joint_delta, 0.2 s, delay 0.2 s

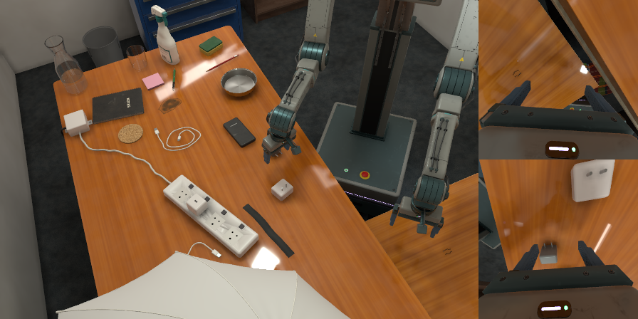R joints 26 -3 74 -10 -105 -61, 610 -243 68, -10 -14 -99, 86 -50 -2, 80. L joints 43 0 40 0 -83 0, 724 240 36, 0 0 -100, 0 -100 0, 110. Torso joints 854. Camera 1492 96 1282, -53 -30 -79, -38 92 -9

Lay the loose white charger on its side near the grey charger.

R489567525751589505500
